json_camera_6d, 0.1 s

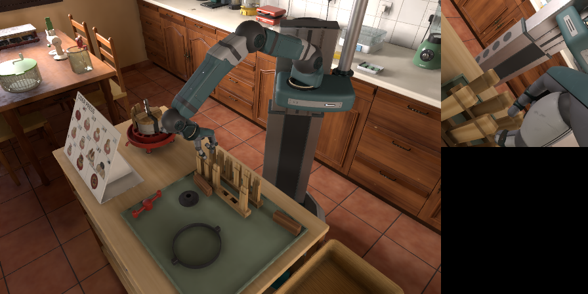R -45 23 1127, 19 81 55, 66 -52 55, 13, tips 15 27 124, 16 67 126, 6 44 74. Base. Camera 1715, -2 -78 -63
{"arm": {"position": [-0.045, 0.023, 1.127], "rotation": [-0.731, -0.261, 0.630, 0.657, -0.521, 0.546], "gripper": 0.013, "thumb": [0.015, 0.027, 0.124], "index": [0.016, 0.067, 0.126], "middle": [0.006, 0.044, 0.074]}, "base": [0.000, 0.000, 0.000]}

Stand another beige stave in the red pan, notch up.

{"arm": {"position": [-0.046, 0.027, 1.130], "rotation": [-0.733, -0.261, 0.628, 0.655, -0.522, 0.547], "gripper": 0.013, "thumb": [0.016, 0.027, 0.124], "index": [0.016, 0.067, 0.125], "middle": [0.006, 0.043, 0.074]}, "base": [0.000, 0.000, 0.000]}
